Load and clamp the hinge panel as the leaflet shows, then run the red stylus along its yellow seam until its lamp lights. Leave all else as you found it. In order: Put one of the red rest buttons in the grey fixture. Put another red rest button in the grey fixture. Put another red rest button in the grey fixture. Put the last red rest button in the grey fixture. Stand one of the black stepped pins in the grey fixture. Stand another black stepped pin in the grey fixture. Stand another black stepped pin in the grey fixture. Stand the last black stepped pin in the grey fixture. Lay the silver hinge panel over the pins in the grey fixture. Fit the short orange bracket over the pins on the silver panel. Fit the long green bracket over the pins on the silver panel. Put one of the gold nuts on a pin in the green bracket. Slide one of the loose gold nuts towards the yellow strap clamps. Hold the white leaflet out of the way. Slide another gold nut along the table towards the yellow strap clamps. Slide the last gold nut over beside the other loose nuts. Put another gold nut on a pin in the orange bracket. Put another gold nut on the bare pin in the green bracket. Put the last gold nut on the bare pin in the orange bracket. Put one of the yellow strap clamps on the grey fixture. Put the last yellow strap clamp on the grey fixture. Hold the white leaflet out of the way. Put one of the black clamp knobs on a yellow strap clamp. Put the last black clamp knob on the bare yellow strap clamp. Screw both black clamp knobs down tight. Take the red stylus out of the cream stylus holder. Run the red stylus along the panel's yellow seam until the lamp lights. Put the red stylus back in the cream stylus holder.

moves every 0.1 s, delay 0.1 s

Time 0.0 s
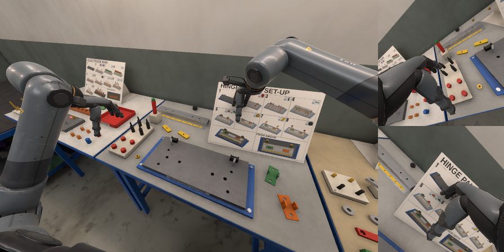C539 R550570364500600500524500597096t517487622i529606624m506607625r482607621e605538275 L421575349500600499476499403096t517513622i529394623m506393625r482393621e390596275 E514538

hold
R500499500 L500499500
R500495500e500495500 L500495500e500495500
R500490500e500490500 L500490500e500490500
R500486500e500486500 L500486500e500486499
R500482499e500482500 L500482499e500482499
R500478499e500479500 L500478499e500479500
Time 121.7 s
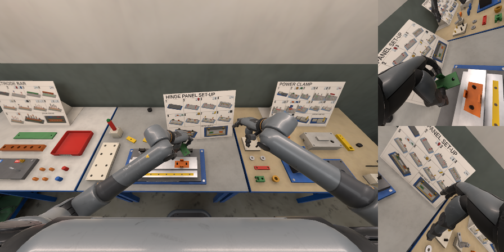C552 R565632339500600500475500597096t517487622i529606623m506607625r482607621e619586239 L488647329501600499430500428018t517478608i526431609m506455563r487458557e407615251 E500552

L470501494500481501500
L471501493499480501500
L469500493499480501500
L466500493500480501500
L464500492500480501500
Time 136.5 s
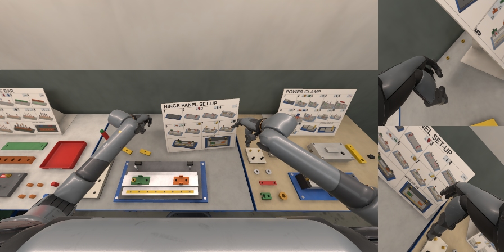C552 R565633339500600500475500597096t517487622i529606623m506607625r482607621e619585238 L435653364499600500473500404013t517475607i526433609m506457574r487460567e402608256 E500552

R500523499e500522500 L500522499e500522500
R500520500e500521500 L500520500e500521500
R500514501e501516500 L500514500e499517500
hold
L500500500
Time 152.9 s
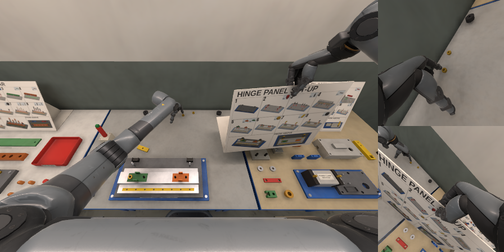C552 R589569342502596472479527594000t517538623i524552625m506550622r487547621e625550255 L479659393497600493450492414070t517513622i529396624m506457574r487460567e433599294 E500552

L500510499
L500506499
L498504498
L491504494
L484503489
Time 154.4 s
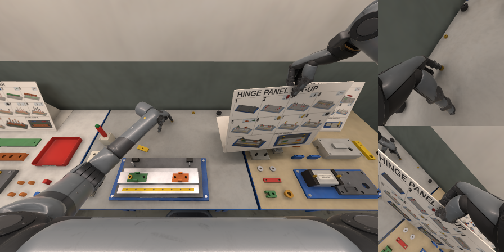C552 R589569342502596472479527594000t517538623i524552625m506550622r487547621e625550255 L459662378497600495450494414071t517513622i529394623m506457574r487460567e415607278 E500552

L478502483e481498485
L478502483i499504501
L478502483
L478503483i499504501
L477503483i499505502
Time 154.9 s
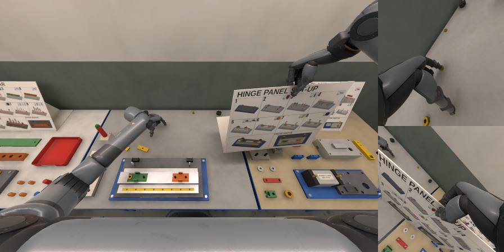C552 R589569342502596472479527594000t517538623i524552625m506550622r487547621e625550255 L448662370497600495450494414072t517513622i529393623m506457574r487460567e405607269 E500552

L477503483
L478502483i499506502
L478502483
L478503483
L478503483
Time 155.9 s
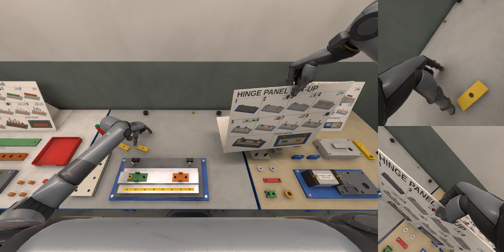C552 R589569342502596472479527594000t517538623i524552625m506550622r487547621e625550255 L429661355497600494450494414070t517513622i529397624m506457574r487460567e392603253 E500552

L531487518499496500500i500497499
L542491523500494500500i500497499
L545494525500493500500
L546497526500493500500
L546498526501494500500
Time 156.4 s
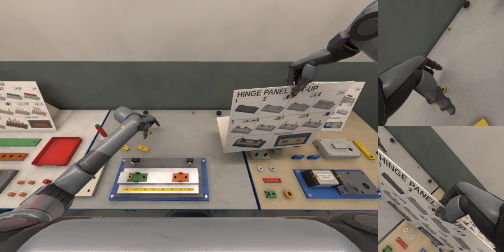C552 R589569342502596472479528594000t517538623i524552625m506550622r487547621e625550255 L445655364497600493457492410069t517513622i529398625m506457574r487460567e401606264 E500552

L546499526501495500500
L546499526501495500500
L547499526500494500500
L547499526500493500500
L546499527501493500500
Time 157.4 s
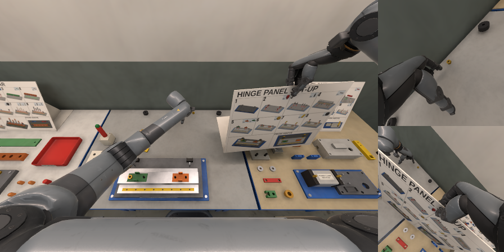C552 R589569342502596472479527594000t517538623i524552625m506550622r487547621e625550255 L494655392499600492479491403069t517513622i529398625m506457574r487460567e442599295 E500552

L509500506501498500500e513493504
hold
L499500499
hold
hold
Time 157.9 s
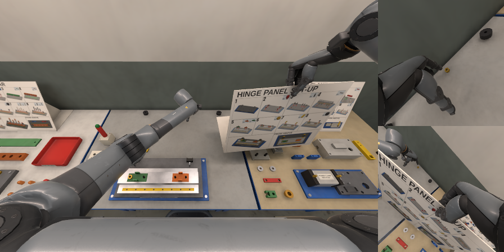C552 R589569342502596472479527594000t517538623i524552625m506550622r487547621e625550255 L500655395499600492482492402069t517513622i529398625m506457574r487460567e449595298 E500552

hold
L504507501
L506513502
L506514502
L503512501
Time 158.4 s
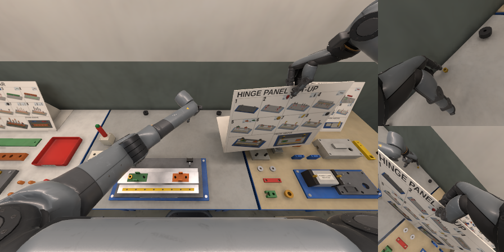C552 R589569342502596472479527594000t517538623i524552625m506550622r487547621e625550255 L501658396499600492482492402069t517513622i529398625m506457574r487460567e452594299 E500552

L501511500
L500510499
L500506499
L498504498i500496499
L492504493499500500500
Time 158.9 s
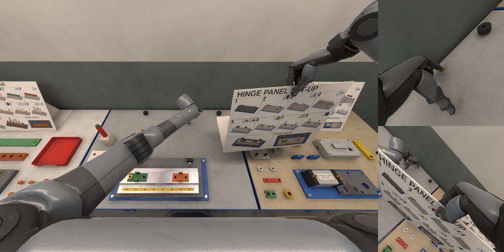C552 R589569342502596472479527594000t517538623i524552625m506550622r487547621e625550255 L502662396499600493482493402070t517513622i529397625m506457574r487460567e456594299 E500552

L485503488i500497499
L480502484
L479502482i500502501
L480502481
L480502482i499504501
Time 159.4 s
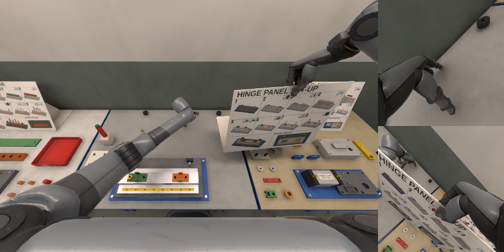C552 R589569342502596472479528594000t517538623i524552625m506550622r487547621e625550254 L496663390499600493482493402073t517513622i529391622m506457574r487460567e444601293 E500552

L480502482i499504502
L480502482i499505502
L480502482
L479502482
L479502482i499505502e478505486
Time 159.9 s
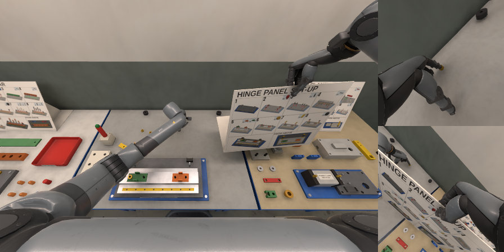C552 R589569342502596472479527594000t517538623i524552625m506550622r487547621e625550255 L486662381499600494482494402072t517513622i529393623m506457574r487460567e432608285 E500552

L480502482
L480502482
L480503482
Rt505530486i498481491 L480503481
L479503481
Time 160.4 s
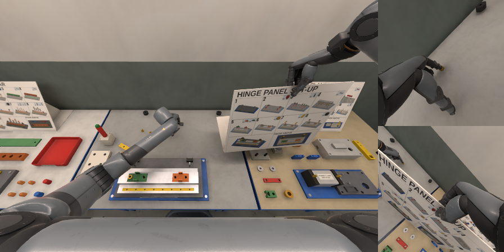C552 R589569342502596472479527594000t517538623i524552625m506550622r487547621e625550255 L476662373499600494482494402071t517513622i529395624m506457574r487460567e421611277 E500552

L479503482
L480502482
L480502481
L480503481i500503501
L480503482
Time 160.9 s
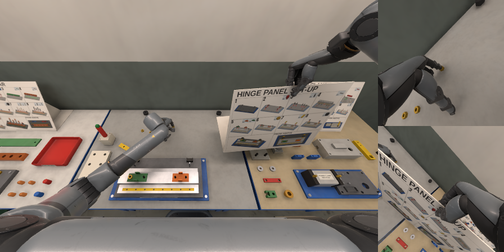C552 R589569342502596472479528594000t517538623i524552625m506550622r487547621e625550255 L466662363499600494482494402071t517513622i529395624m506457574r487460567e412612267 E500552

L480503482
L479502482
L479502482
L480502481
L480503481
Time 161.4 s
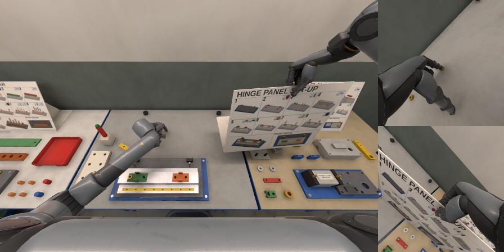C552 R589569342502596472479527594000t517538623i524552625m506550622r487547621e625550255 L456662355499600494482494402071t517513622i529395624m506457574r487460567e404611257 E500552

L480503481
L480502482
L481502483
L484502485
L490502491
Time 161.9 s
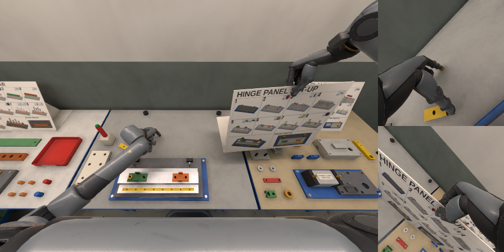C552 R589569342502596472479527594000t517538623i524552625m506550622r487547621e625550255 L446662346499600494482494402071t517513622i529395624m506457574r487460567e397609247 E500552

hold
hold
hold
L499503498e491492506
Le481481513
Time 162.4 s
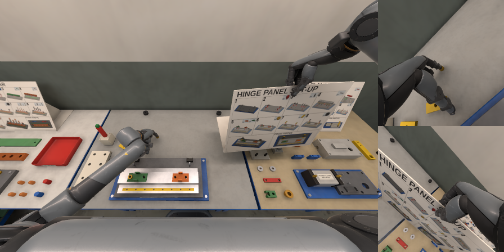C552 R589569342502596472479527594000t517538623i524552625m506550622r487547621e625550255 L444662344499600494482494402071t517513622i529395624m506457574r487460567e396608245 E500552

Le477474517
Le479471519
Le481471519
Le484471520
L498503498e489478515
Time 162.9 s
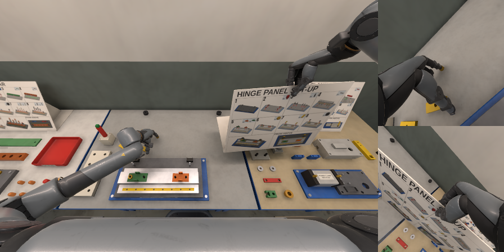C552 R589569342502596472479527594000t517538623i524552625m506550622r487547621e625550255 L444662344499600494482494402071t517513622i529395624m506457574r487460567e386595253 E500552

hold
hold
L497494499
L495486502499502500500t500497501i499504502
L490487511501507501500t500492502i499507501
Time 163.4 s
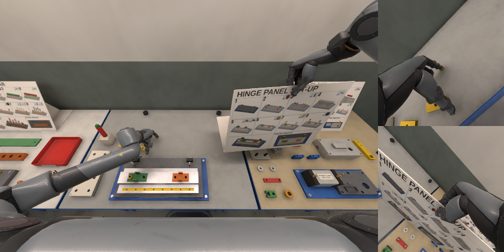C552 R589569342502596472479527594000t517538623i524552625m506550622r487547621e625550255 L444661344499600493482493402070t517513622i529396624m506457574r487460567e382589256 E500552

L485494519504512501500t500488502i499511501
L481499523505515501500t500490501i499510500
L479499524506516502500t500490498
L478499525506517502500t500490493i500505494
L477500525506517502500t500489488i499508488
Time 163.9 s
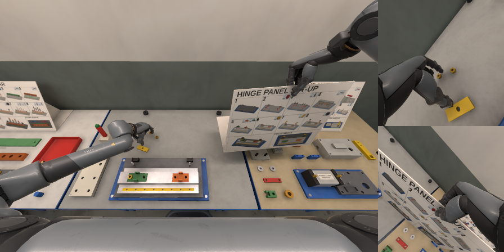C552 R589569342502596472479527594000t517538623i524552625m506550622r487547621e625550254 L436658354496600501461499408050t517500624i527410626m506457574r487460567e380581260 E500552

L477500526506517503500t500489486i499511484
L478500525506517504500t500490489i499510488
L480499523506516503500t500490494i499510494
L482500520506515503500t500490498i499510499
L484501517504511503500t500498500i500501500
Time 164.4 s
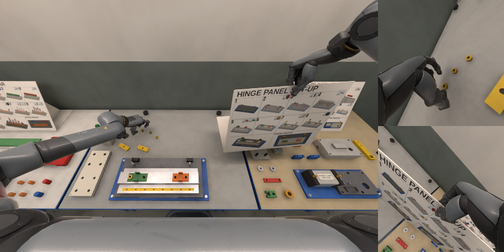C552 R589569342502596472479527594000t517538623i524552625m506550622r487547621e625550254 L425658367493599513434506425025t517482608i527425609m506457574r487460567e380571270 E500552

L488502513502507502500t501497500i500502499m500500498r500500498e506493515
L493502507501503501500t500499500i500503500m500500501r500500501e504497509
Rt504529486m500495497 Lr500500501
Lt500499500i500500501r500500501
Lt500498499i500502499m500500499r500500499
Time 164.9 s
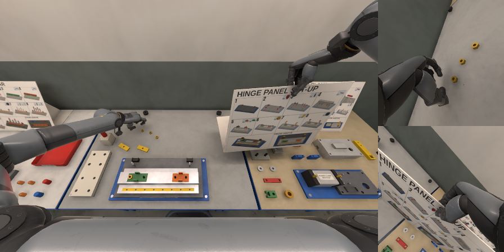C552 R589569342502596472479528594000t517538623i524552625m506550621r487547621e625550254 L419659374492598519426507433016t517476608i526432609m506457575r487460567e382568276 E500552

Lt500499500i500501500m500499500r500500499
Li500502499
R493499502 Lt500500501i500500501r500500501
R482499504
R470499508 L500500500i500499500
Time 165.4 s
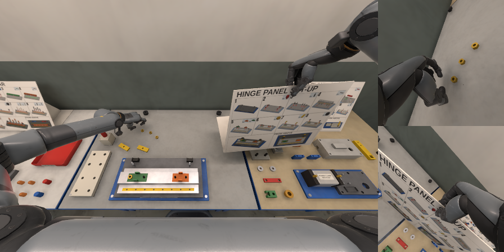C552 R588569342502596472479528594000t517537623i524552625m506550621r487547621e625550255 L419659374492598519426507433014t517475608i526433609m506456575r487460566e382568277 E500552

R459499511
R453499513
R452499514
R452499513
R452499513
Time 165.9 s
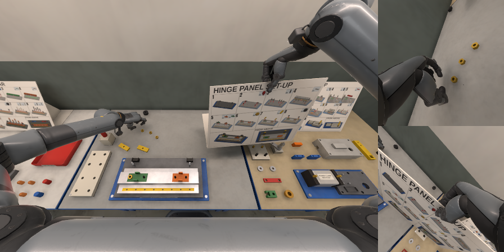C552 R568569348502596472479528594000t517537623i524552625m506550621r487547621e620554271 L420659374492598519426507433014t517475608i526433609m506456575r487460567e382568276 E500552

R452499513
R452499513
R452499512
R452499513
R452499513
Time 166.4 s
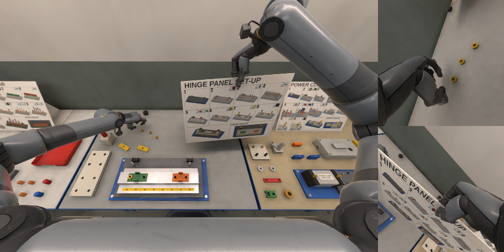C552 R542569355503596472479528594000t517537623i524552625m506550621r487547621e606556290 L420659374492598519426507433014t517475608i526433609m506456575r487460567e382568276 E500552

R452499512
R458503511
R469510508
R481517505
R493522501
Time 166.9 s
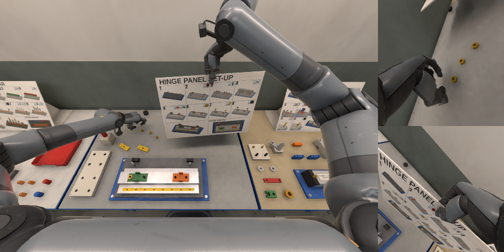C552 R519571362503596472479528594000t517537623i524552625m506550621r487547621e591556303 L420659374492598518426507433014t517475608i526433609m506456575r487460567e383568276 E500552

R500526499
R502527499
R501526500
R500526500
R499526499
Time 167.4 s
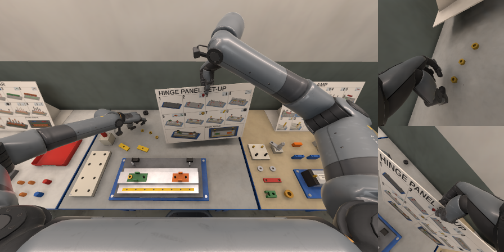C552 R517585362502596472479528594000t517537623i524552625m506550621r487547621e591563302 L420659374492598519426507433014t517475608i526433609m506456575r487460567e382568277 E500552

R500526499
R500524502
R500521507e499505499
R498515513
R498511518
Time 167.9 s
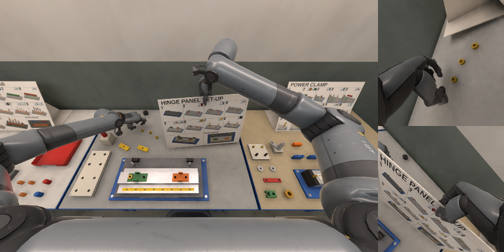C552 R517598364502596472479528594000t517537623i524552625m506550621r487547621e592568300 L420659374492598519426507433014t517475608i526433609m506456575r487460567e382568277 E500552

R498508520
R498507519
R498507517
R498507516
R499506512t501515495i499490496m500497499r500497499
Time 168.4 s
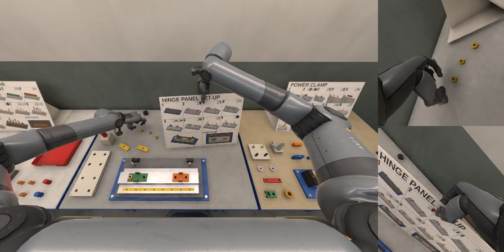C552 R516604374502596472479528594000t517538623i524552625m506551622r487548621e586569303 L420659374492598519426507433014t517475608i526433609m506456575r487460567e383568276 E500552

Rt500499500i500499500m500499500r500499500
R500501501i500501500m500501500r500501500
Rt500499500i500501500m500501500r500501499
Rt500499499i500502499m500502499r500503500
Rt500499500i501506501m500503500r500503500
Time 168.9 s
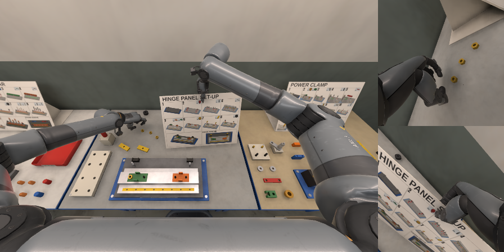C552 R516605377502596472479528594002t517534624i524553626m506552622r487549621e584569304 L420659374492598519426507433014t517475608i526433609m506456575r487460567e383568277 E500552

R501497501t500493499i501514499m500510501r499511500
R500490502t500487500i502517497m500516503r499515500
R500483504t500485500i502521497m500517502r498518500
R499479505t500491500i501513499m500512501
R499480505t500497500i500505501r499509500
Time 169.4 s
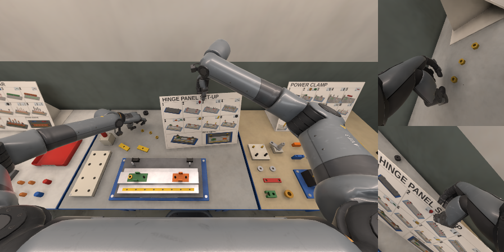C552 R516602378502596472479528594029t517523623i526569624m506567624r486565621e583567305 L420659374492598519426507433014t517475608i526433609m506456575r487460567e382568277 E500552

R499484505
R500490503
R500495501
hold
hold
